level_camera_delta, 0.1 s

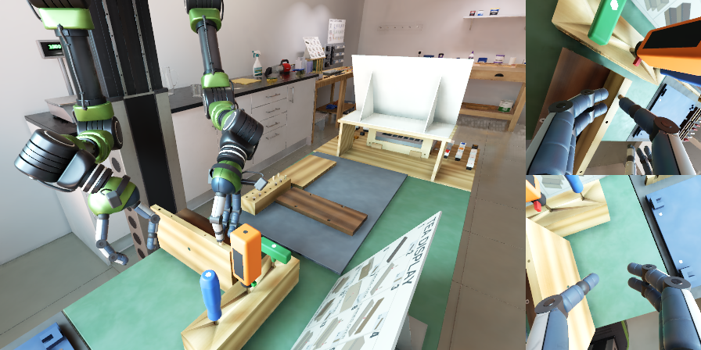R -262 389 427, 31 90 -32, -78 5 -62, 39, tips 0 -29 145, 12 28 146, -12 28 146. L -89 380 469, -10 93 -36, -24 -38 -89, 15, tips 0 16 146, 12 -16 147, -12 -16 147. Base. Camera 534, -1 46 89, 100 1 0

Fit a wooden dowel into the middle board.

R500501499500500500501t500500500i500500500m500500500 L505474521504496500496t500498499i500502500m500502500 B500500500
